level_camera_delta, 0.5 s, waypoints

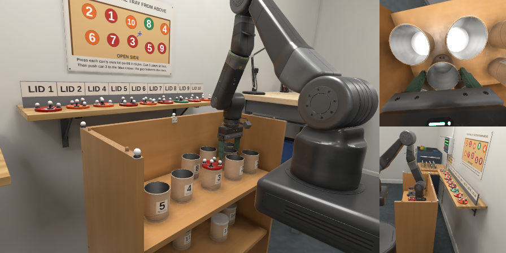R 184 318 911, 0 100 0, -78 0 -63, 86. Base. Camera 390, 1 22 98, 100 -4 0

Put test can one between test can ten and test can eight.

R499500499 B500500500
